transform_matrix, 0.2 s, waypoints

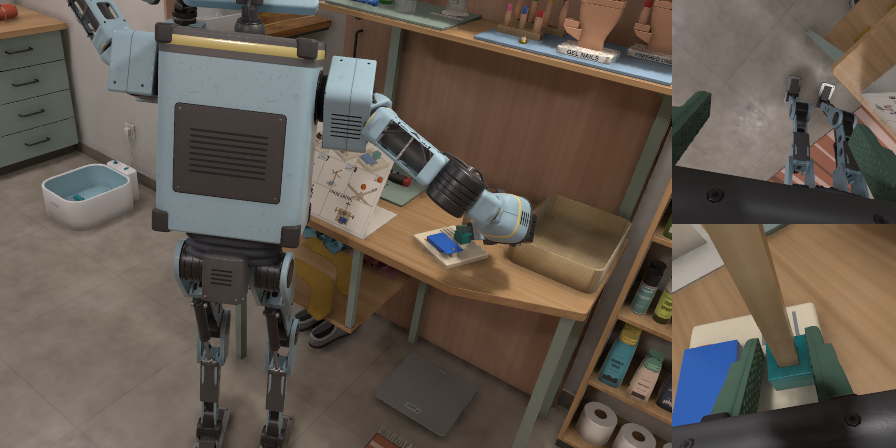R 126 -601 68, 71 47 -51, 56 -83 1, 34. L 380 261 357, 0 0 -100, 0 -100 0, 110. Base. Camera -1281 -304 900, 85 4 -53, 10 -99 8
right matrix: 0.420 0.560 0.714 0.126 0.298 -0.828 0.475 -0.601 0.857 0.014 -0.515 0.068; gripper: 0.034
left matrix: 1.000 0.000 -0.001 0.380 0.000 -1.000 -0.001 0.261 -0.001 0.001 -1.000 0.357; gripper: 0.110
base: 0.000 0.000 0.000

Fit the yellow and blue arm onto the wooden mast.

right matrix: 0.421 0.561 0.713 0.125 0.301 -0.828 0.474 -0.601 0.856 0.015 -0.517 0.070; gripper: 0.035
left matrix: 1.000 0.000 -0.001 0.380 0.000 -1.000 -0.001 0.261 -0.001 0.001 -1.000 0.358
